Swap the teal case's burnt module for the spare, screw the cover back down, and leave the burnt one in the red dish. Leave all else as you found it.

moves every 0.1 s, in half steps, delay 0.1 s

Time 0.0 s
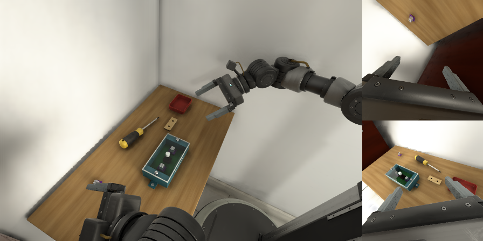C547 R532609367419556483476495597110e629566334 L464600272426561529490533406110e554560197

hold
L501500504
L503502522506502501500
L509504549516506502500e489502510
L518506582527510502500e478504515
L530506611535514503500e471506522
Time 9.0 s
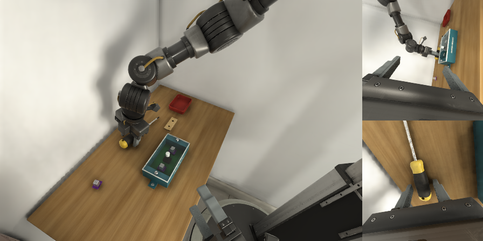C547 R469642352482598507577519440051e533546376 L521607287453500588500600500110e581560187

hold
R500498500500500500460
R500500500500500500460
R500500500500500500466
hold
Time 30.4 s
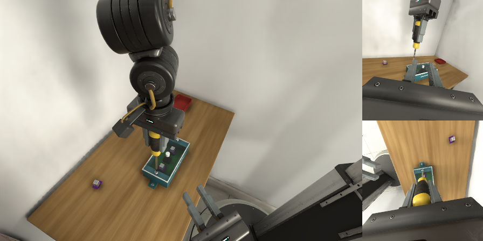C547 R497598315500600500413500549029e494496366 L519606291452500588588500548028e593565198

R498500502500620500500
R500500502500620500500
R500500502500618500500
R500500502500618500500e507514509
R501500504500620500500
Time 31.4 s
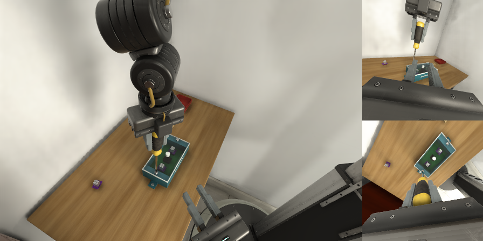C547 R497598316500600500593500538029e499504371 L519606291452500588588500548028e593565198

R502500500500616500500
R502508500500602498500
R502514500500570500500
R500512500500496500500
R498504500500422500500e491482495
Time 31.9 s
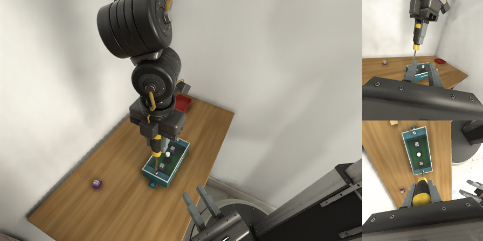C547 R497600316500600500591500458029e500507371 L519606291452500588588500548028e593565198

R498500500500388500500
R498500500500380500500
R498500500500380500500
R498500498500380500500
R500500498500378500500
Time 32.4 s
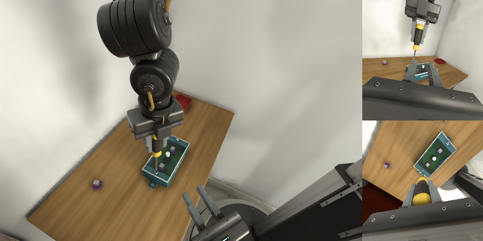C547 R497600316500600500582500557029e497503370 L519606291452500588588500548028e593565198

R500500498500380500500
R500500498500380500500
R499500496500380500500
R499500496500380500500
R502500498500380500500e489476481
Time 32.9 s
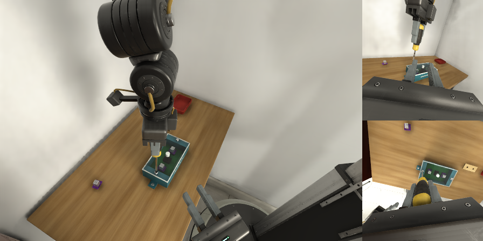C547 R496600315500600500485500599029e495498367 L519606291452500588588500548028e593565198

R502500498500380500500
R502500498500380500500
R502500498500380500500
R502500498500382500500
R502500500502382500500e497492490
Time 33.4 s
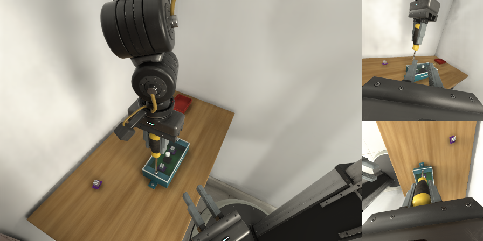C547 R497600315500600500404500529029e493492363 L519606291452500588588500548028e593565198

R502500500500380500500
R502500502500382500500e500498498
R502500500500382500500e503508504
R502500502500380500500
R502498502500390500500
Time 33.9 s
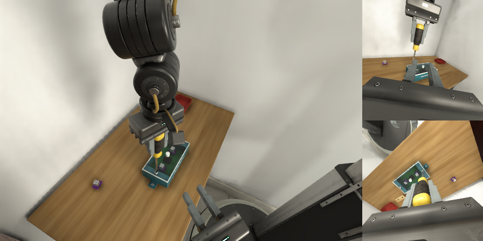C547 R497600315500600500431500427029e492491362 L519606291452500588588500548028e593565198

R502492500500448500500
R500484498500516500500
R498488498500572500500
R498496498500604500500
R498500500500616500500
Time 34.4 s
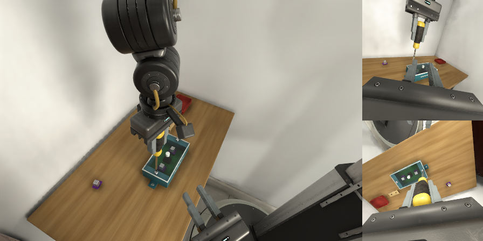C547 R497598315500600500432500427029e492489362 L519606291452500588588500548028e593565198

R498500500500618500500
R498500500500620500500
R498500500500620500500e506514511
R498498500500620500500
R498498500500620500500
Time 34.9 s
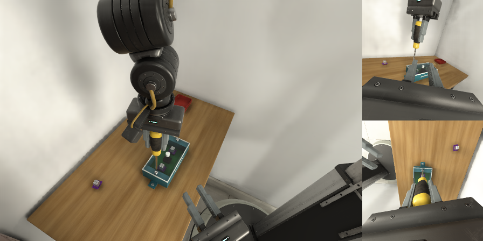C547 R497598315500600500404500529029e494495366 L519606291452500588588500548028e593565198

R498500502500620500500
R498500502500618500500e505512509
R498500502500618500500
R500500502500618500500
R503500504500618500500e507514509
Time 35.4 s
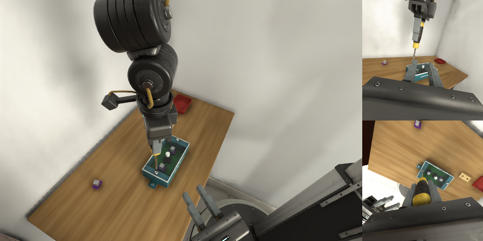C547 R496598315500600500484500599029e496500369 L519606291452500588588500548028e593565198

R503498504500620500500
R502500502500620500500
R502500502500620500500e507516505
R502500502500620500500e504508501
R502498500500620500500e498494498
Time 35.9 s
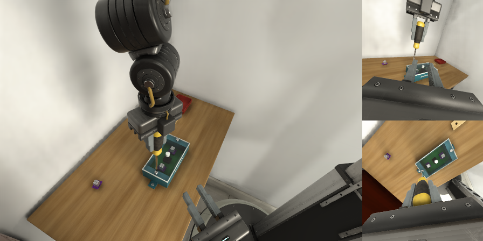C547 R497598316500600500582500557029e498504371 L519606291452500588588500548028e593565198

R504500499500618500500e498496498
R504500499500610500500
R502498500500572500500
R500498500
hold
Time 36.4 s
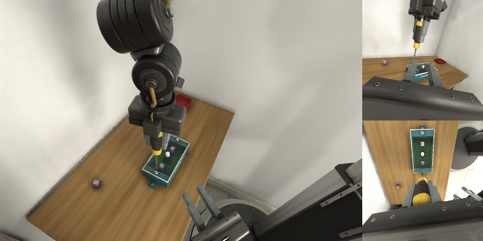C547 R497597316500600500597500475029e499505372 L519606291452500588588500548028e593565198

hold
R502508500500530500500
R502516500500548500500
R500512500500494500500
R498502500500422500500e494486497
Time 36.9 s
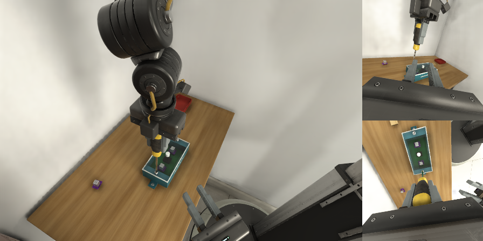C547 R497600316500600500591500458029e500507372 L519606291452500588588500548028e593565198

R498500500500386500500
R498500500500380500500e489476491
R498500498500382500500
R498500498500380500500
R498500498500380500500
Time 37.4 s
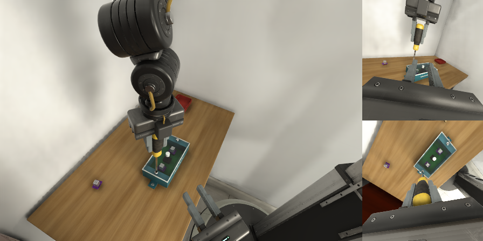C547 R497600316500600500582500557029e497502370 L519606291452500588588500548028e593565198

R498500498500382500500e490478487
R500500498500380500500
R499500496500380500500
R499500496500382500500e489476481
R501500496500380500500
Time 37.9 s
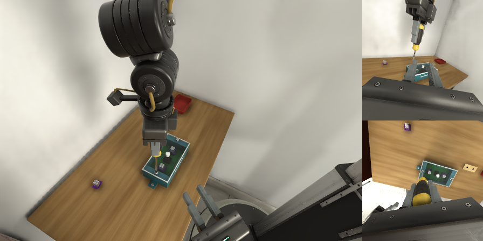C547 R496600315500600500485500599029e495497367 L519606291452500588588500548028e593565198

R502500498500380500500
R502500498500382500500
R502500498500382500500
R502500498500380500500e497492490
R502500500502378500500
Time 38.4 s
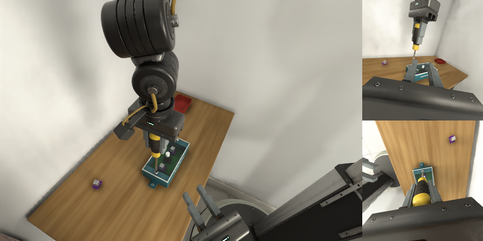C547 R497600315499600500404500529029e492491362 L519606291452500588588500548028e593565198

R502500500500382500500e500500502
R502500502500382500500e501500506
R502500502500380500500e503508508
R502500502500380500500
R502500502500392500500
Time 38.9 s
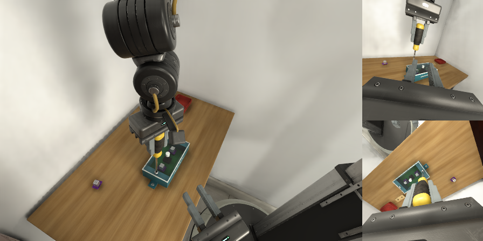C547 R497599315500600500432500427029e492491362 L519606291452500588588500548028e593565198

R500492500502450500500
R500484498502516500500
R500486498500572500500
R500496500500604500500
R498500500500616500500
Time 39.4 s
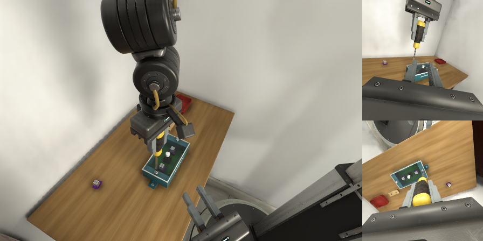C547 R498597315500600500431500427029e492489362 L519606291452500588588500548028e593565198

R498500500498618500500
R496500499498620500500e508520513
R498500500500620500500
R498498500500620500500
R498500500500620500500
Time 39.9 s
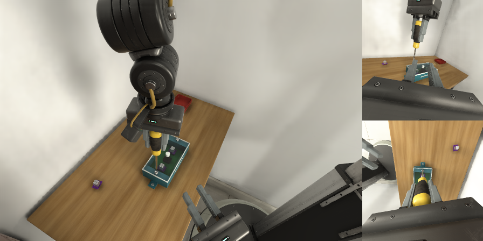C547 R497597315500600500404500529029e494495366 L519606291452500588588500548028e593565198

R498500502500620500500e505512507
R498500502500620500500
R498498502500618500500e505510505
R500500502500618500500
R502500502500620500500
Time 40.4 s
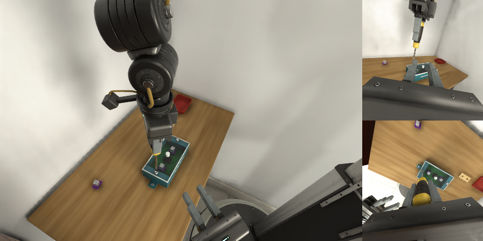C547 R496597315500600500484500599029e496499369 L519606291452500588588500548028e593565198

R502500502500620500500
R503500504500620500500
R502498502500618500500e505510503
R502498502500618500500e496492499
R502498500500618500500
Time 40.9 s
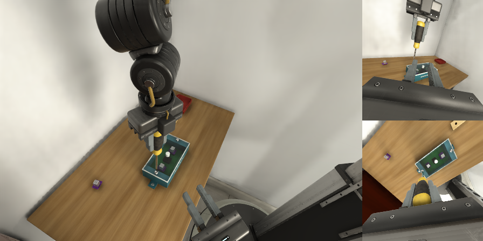C547 R497597316500600500582500557029e499504372 L519606291452500588588500548028e593565198

R504500499500618500500e498494498
R504502499500616500500
R502508498498602500500e504508499
R502516500500572498500
R498510502500496500500
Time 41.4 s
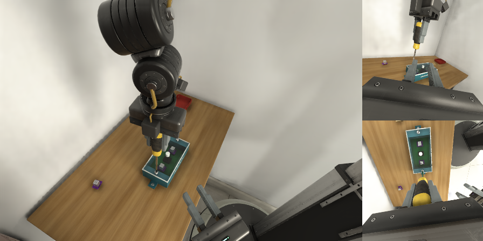C547 R497599316500600500592500461029e499505371 L519606291452500588588500548028e593565198

R498502500500422500500
R498500500500386500500
R498500498500378500500e488478490
R498500498500380500500
R498500498500380500500
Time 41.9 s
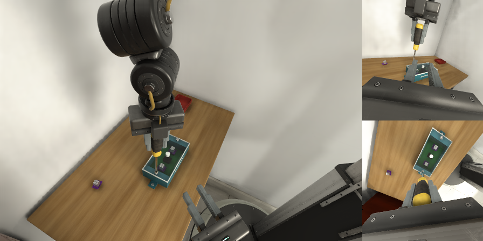C547 R497599316500600500593500537029e497502370 L519606291452500588588500548028e593565198

R500500498500380500500
R500500498500380500500
R500500498500380500500
R500500498500380500500
R500500498500382500500
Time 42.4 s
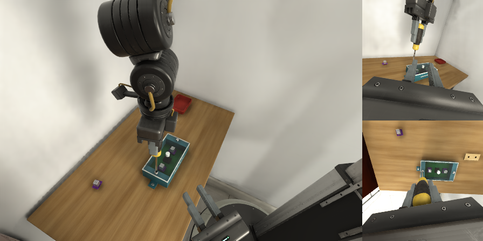C547 R496599315500600500507500600029e495497367 L519606291452500588588500548028e593565198

R501500496500380500500
R501500496500378500500e489474479
R502500498500378500500
R502500498500382500500
R502500498502382500500e497492492
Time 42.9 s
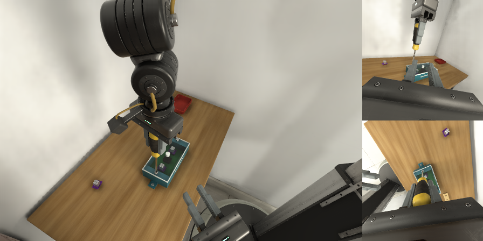C547 R497599315500600500413500550029e493491363 L519606291452500588588500548028e593565198

R502500500502380500500
R502500502500380500500e503506504
R502500502500380500500
R502500502500380500500e501500504
R502500502502382500500
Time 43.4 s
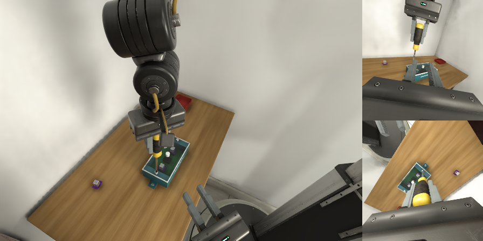C547 R497599315500600500417500444029e492490362 L519606291452500588588500548028e593565198

R502500502502388500500
R500500500500430500500
R500500500500474500500
hold
hold
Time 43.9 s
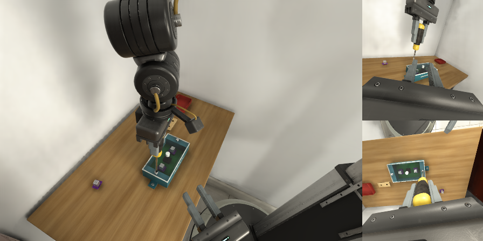C547 R498599315500600500468500405029e492488360 L519606291452500588588500548028e593565198

R500492500500520500500
R500484498500544500500
R500488498500576500500
R500496498500602500500
R498500500500614500500
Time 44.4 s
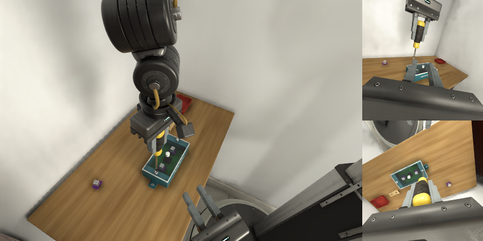C547 R498597315500600500432500427029e492488362 L519606291452500588588500548028e593565198

R496500501500620500500
R498500500500620500500
R498500500500620500500
R498498500500620500500
R498500500500620500500
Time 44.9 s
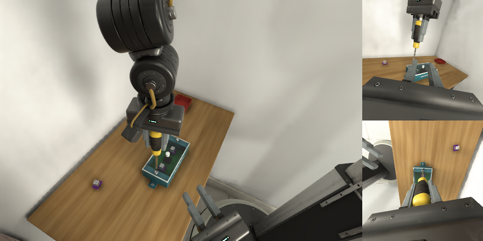C547 R497597315500600500404500529029e494495366 L519606291452500588588500548028e593565198

R498500502500618502500e508516511
R498500502500620500500
R498498500500618500500
R502500502500618500500
R501500504500618500500
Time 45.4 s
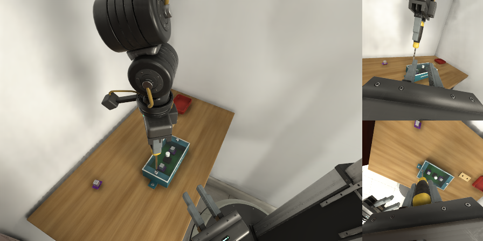C547 R496597315500600500484500599029e497501369 L519606291452500588588500548028e593565198

R501500504500618500500e507514509
R502500502500620500500e498498500
R504500501500620500500
R502498500500620500500e503506504
R504498499500618500500e498494498
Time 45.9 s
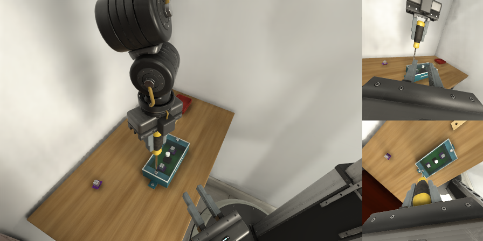C547 R497597316500600500582500557029e498504371 L519606291452500588588500548028e593565198

R504498499500618500500
R502500500500616500500e505508503
R502510502500600500500
R502514500500572500500e497498496
R502512500500500500500e491484491
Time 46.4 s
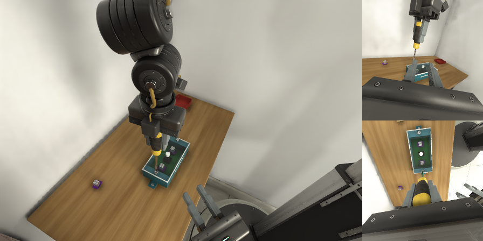C547 R497599316500600500592500461029e499506371 L519606291452500588588500548028e593565198

R498502500500428500500e489476493
R498500500500394500500
R498500500500386500500
R498500498500388500500
R498500498500390500500
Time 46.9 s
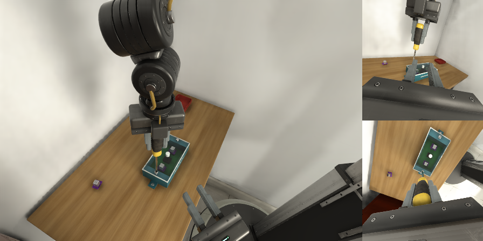C547 R497599316500600500595500532029e497501370 L519606291452500588588500548028e593565198

R498500498500388500500
R499500496500386500500
R499500496500390500500
R500500498500388498500
R500500498500386498500e492480485
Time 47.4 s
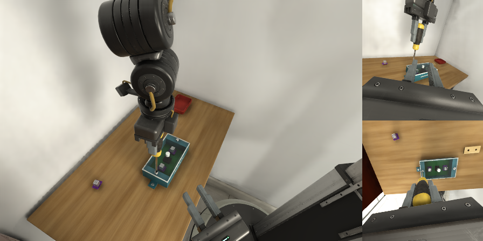C547 R496599315500600500520500598029e495497367 L519606291452500588588500548028e593565198

R502500498500388500500
R502500498500388500500
R502500498500388500500e491476481
R502500498500388500500e494484487
R502500498500388500500e497494496
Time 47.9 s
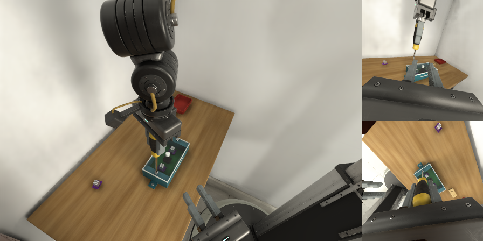C547 R497599315499600500425500566029e493491363 L519606291452500588588500548028e593565198

R502500500500388500500e499498496
R502500500502398500500e500502502
R502500500502434500500
hold
hold
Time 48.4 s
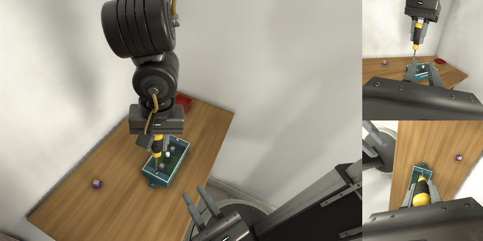C547 R497599315500600500400500491029e492491362 L519606291452500588588500548028e593565198

hold
R500496500
R500490502500502500500
R501482504500514500500
R503478508500530500500
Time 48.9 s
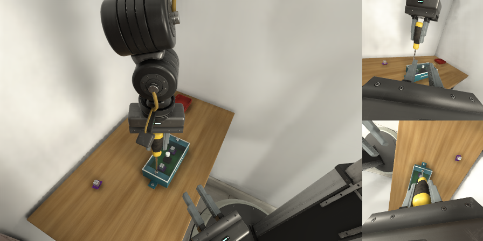C547 R497598315500600500400500493029e492490362 L519606291452500588588500548028e593565198

R508478513500556500500
R511480519498578500500
R512484527500594500500
R514488528500602500500
R516494528500604500500
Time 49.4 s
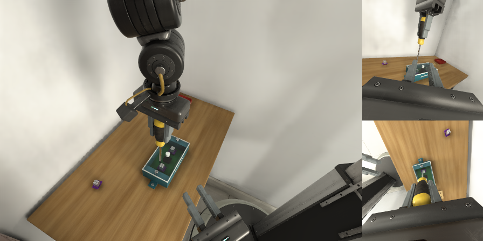C547 R499593320500600500417500556029e494489370 L519606291452500588588500548028e593565198

R516494530500606500500e513506537
R514494530500604500500e513504537
R516496530500606500500e513504537
R516498530500606500500
R515498532500606500500
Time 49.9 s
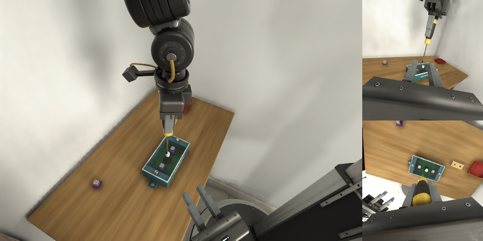C547 R504591328500600500501500600029e498492379 L519606291452500588588500548028e593565198

R515500532500604498500
R514500530500604500500
R516500530500606500500e519506534
R516502530500606500500e519504534
R516504530500606500500e519504534
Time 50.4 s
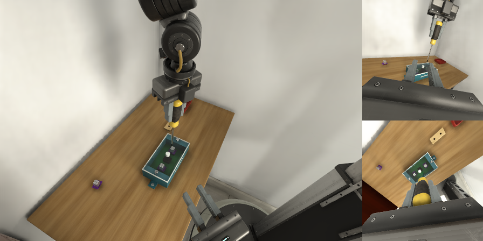C547 R508591336500600500583500555029e503494389 L519606291452500588588500548028e593565198

R516504530500606500500e521506533
R516504530500606500500e523508533
R514504530500604500500e523506531
R514506528500600500500e523506531
R514508524498592500500e522504527
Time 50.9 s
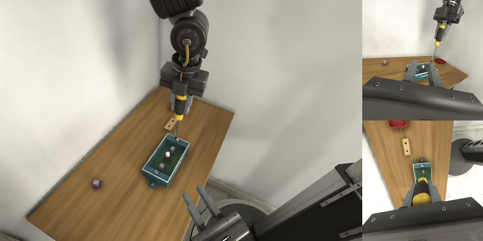C547 R512593345500600500592500461029e509496398 L519606291452500588588500548028e593565198

R510508517498572500500e519506524
R506506513500548500500e512506512
R503502506500524500500
hold
hold
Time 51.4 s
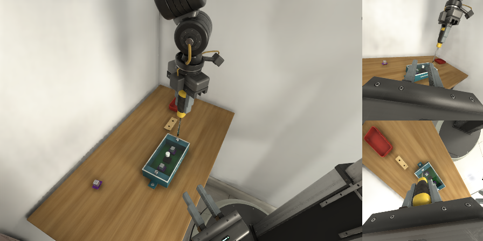C547 R514594348500600500563500423029e513497403 L519606291452500588588500548028e593565198

R500500500
hold
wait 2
R500506500500498500500
R500514500502496500500
R502518500502494500500
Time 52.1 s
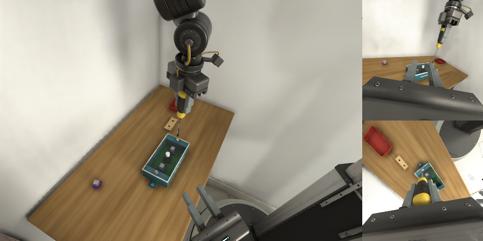C547 R514596348500600500564500423029e513498403 L519606291452500588588500548028e593565198

R500518500
R500518502500498500500
R500516502500490500500
R500510500500452500500
R498504502500412500500
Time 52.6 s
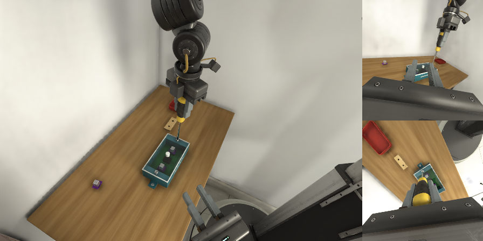C547 R514600348500600500571500430029e513501402 L519606291452500588588500548028e593565198

R498502502500390500500e493488495
R496502501502388500500
R496502501502386500500
R498502500500386498500
R498502500500388500500e493492493
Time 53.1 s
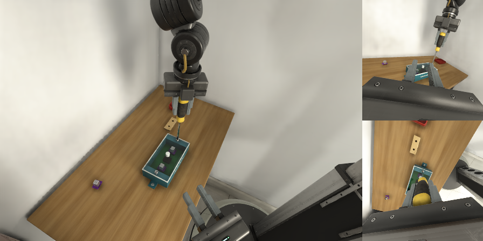C547 R513600349500600500597500523029e512499401 L519606291452500588588500548028e593565198

R498502498500386500500
R498502498502386500500
R500502498502386500500e488492490
R500502498500386500500
R500502498500386498500
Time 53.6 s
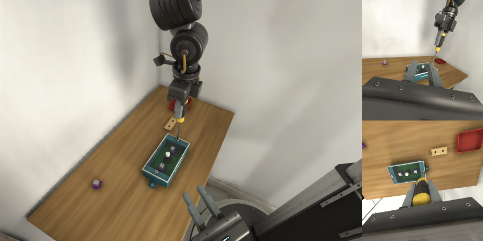C547 R512600348500600500528500596029e510496399 L519606291452500588588500548028e593565198

R500502498500386498500e488488486
R502502498500386500500
R504502497500386500500
R504502497502388500500
R504502497502386500500e499506496
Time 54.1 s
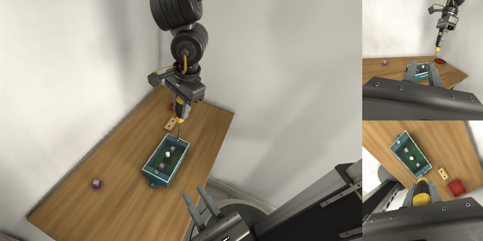C547 R512600347500600500430500571029e508494397 L519606291452500588588500548028e593565198

R502502500500386498500
R502502502500388498500
R504502499500386500500
R504502499502386500500e500506502
R502502502502386498500
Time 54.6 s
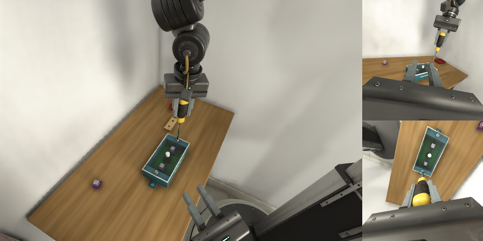C547 R513600347499600500403499474029e507493397 L519606291452500588588500548028e593565198

R503502504500386498500
R503500504500398500500
R502494502500452500500
R500486500502518500500
R498488498502572500500
